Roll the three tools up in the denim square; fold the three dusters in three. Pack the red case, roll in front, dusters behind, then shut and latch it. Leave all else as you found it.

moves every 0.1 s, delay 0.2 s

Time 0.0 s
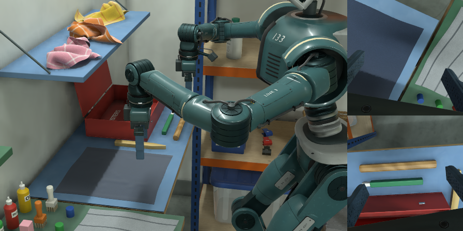C525 R513663646500600500497500400110e545624712 L479661543501600500498500400110e532617490

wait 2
L501500501 B501501499
L502500502 B501503498
L503500502500499500500 B501505498
L504500502 B502506497
L504500502 B503507496
L504501504500499500500 B503508495
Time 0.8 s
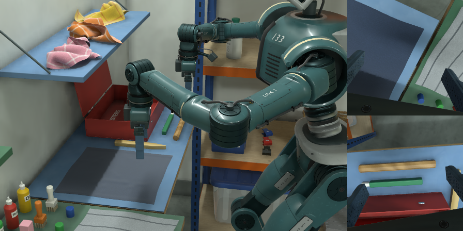C525 R513663645500600500497500400110e546624711 L480661543501600500498500400110e531617490

L506500504 B503509495
L507500504500499500500 B504510494
L507500505 B505511493
L507500506500498500500 B505512493
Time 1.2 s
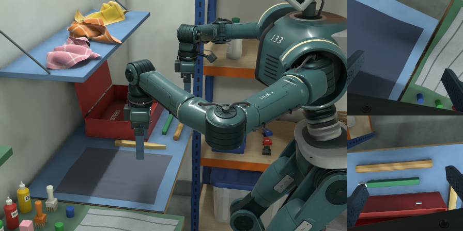C525 R512663643500600500495500400110e546624708 L480661543500600500498500400110e528617487

L508500506 B505513493
L509500506500498500500 B505514492
L509500506 B505514491
L509500507501498499500 B505514491
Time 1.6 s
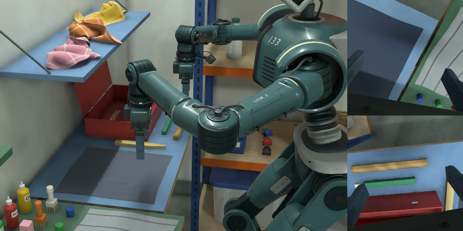C525 R511663640500600500493500400110e546624704 L480661543500600500498500400110e524617483

L509500507 B506515491
L509500507500498500500 B506515491
L509500507 B506516491
L509500507500498500500 B506515491
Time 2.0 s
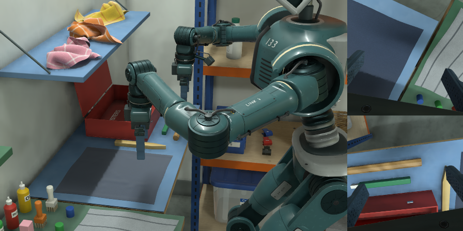C525 R510663636500600500490500400110e546624699 L480661543501600500498500400110e518618479

L509500507500498500500 B506515491
L509501507500498500500 B505515491
L509500506 B505515492
L509500505500499500500 B505514492
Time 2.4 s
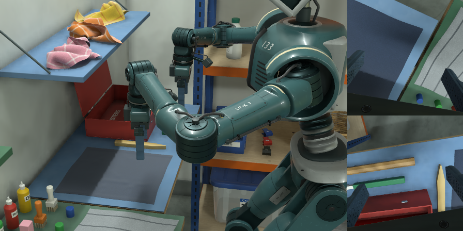C525 R508663632500600500488500401110e546624694 L479661542501600500498500400110e512618476

L508500506500498500500 B505513492
L508500506 B505512492
L507500505500499500500 B505511493
L506500505500499499500 B504511494
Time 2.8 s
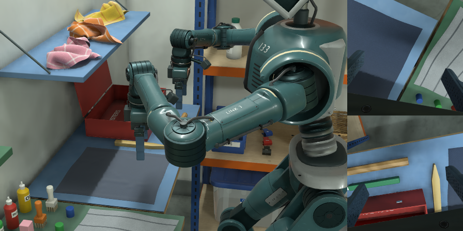C525 R506663628500600500485500401110e547624689 L480661542500600500498500400110e506619473

L506500505500499499500 B504510495
L506500504500499500500 B503508495
L505500503500499500500 B503507495
L504500503500499500500 B502506496
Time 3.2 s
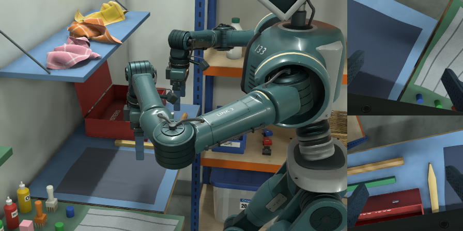C525 R505663626500600500483500401110e546624686 L479661542501600500498500400110e501619471

L503500502 B502505497
B501504498
L501500501
hold
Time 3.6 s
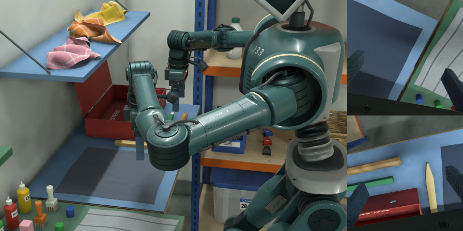C525 R504663624500600500482500402110e546624684 L480661542501600500498500400110e498619471

hold
hold
hold
R500501508500507500495 L501500506500501500496
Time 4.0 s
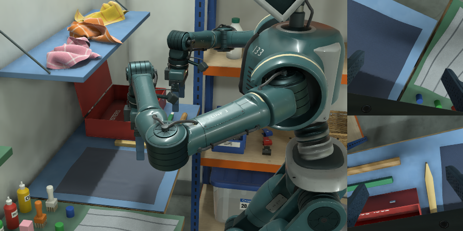C525 R504663624500600500482500402110e546624683 L480661542501600500498500400110e497619470

R499503517500515500490 L502501512500501500493
R499504520500517500500 L502502515500501500500
R499504518500517500495 L502502515500501500496
R498504517500517500500 L502503516500502500500
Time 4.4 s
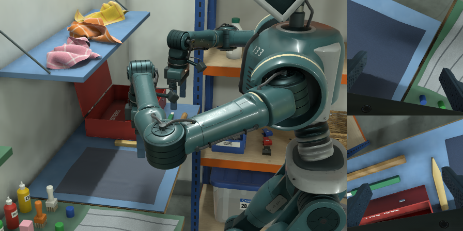C525 R504664629500600500468500405100e549624685 L480661545501600500497500400103e496620473

R498505517500517500495 L502504518500502501496
R499506517500517500500 L501505519
R498506516500517500495 L501505520500501500496
R498507515500517500500 L502506521500502500500
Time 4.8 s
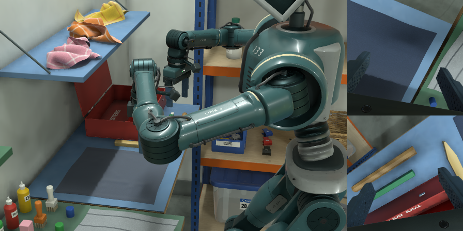C525 R503666636500600500444500417090e555623688 L481663553500600500494500400095e494621479

R498507515500517500495 L502506521500502500496
R498507515500517500500 L502506522
R497507513500516500495 L501507523501501500497
R497508512500516500500 L501508524501502501500
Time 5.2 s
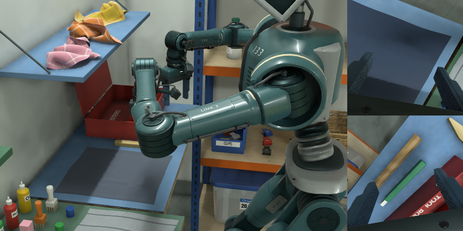C525 R503669643500600500425500434080e559623690 L481665562501600499492499400087e491622488

R497508512500517500495 L501508524500502501496
R497508511500517500500 L501507525500502500500
R497508511500517500494 L501507525500502500493
R497509510500515500500 L501509526
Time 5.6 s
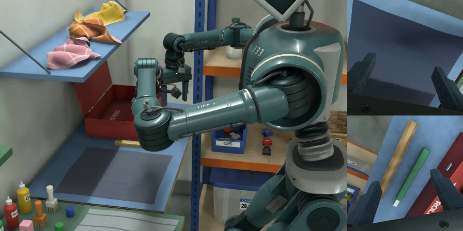C525 R501672649500600500410500456070e562623691 L482669573500600500490500401080e490623497

R496509509500514500493 L501510528501501500493
R496510509500513500500 L500511529501502500500
R496511509500513500494 L499513531500502501493
R497512509500514500500 L499515533500502501500
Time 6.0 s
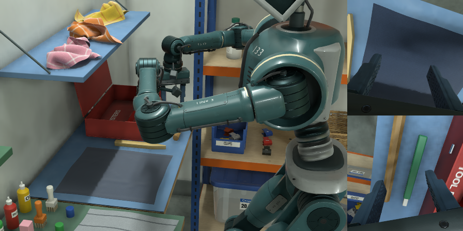C525 R500676653500600500403500478057e564624691 L482673585501600500488500401066e490624509

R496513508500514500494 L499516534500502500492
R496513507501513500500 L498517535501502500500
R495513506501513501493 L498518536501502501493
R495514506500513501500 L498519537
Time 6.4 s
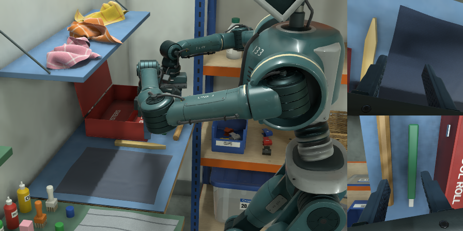C525 R498682657501600500400501499045e564625691 L482679599501600499484499401051e492626523

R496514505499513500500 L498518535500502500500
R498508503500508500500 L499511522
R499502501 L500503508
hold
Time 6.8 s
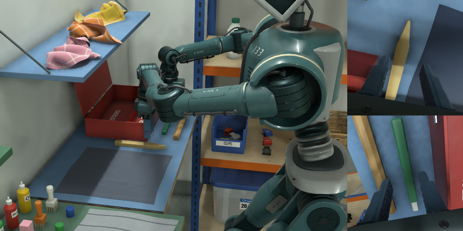C525 R496688659500600500402500518038e564628690 L481687614501600499482499402044e499627541

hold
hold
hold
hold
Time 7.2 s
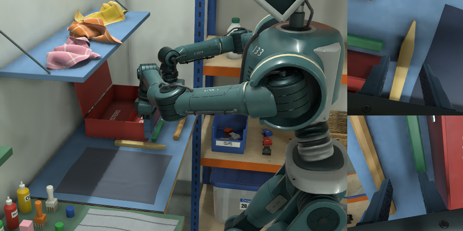C525 R496688659500600500402500518038e564628690 L481688615500600500482500402044e500627543

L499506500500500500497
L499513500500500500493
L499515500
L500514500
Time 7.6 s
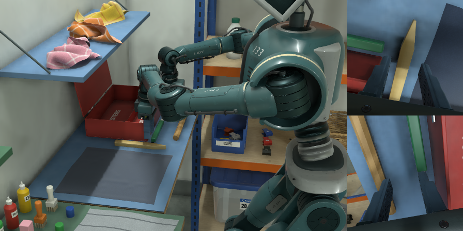C525 R496688659500600500402500518038e564628690 L480689615500600500482500402037e501627543

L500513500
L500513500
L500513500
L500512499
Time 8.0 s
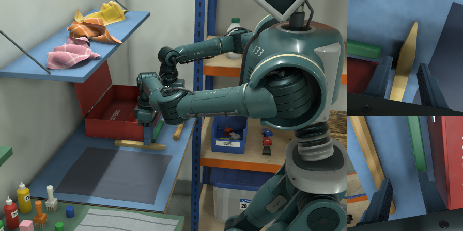C525 R496687659500600500402500518038e564628690 L480696615500600500482500402037e502630544

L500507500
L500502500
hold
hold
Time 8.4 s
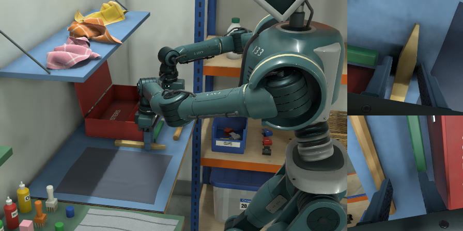C525 R496688659500600500402500518038e564628690 L480700615500600500482500402037e503632545

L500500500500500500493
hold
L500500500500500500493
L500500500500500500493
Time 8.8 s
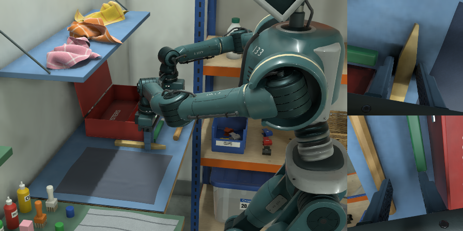C525 R496688659500600500402500518038e564628690 L480700615500600500482500402029e503632545

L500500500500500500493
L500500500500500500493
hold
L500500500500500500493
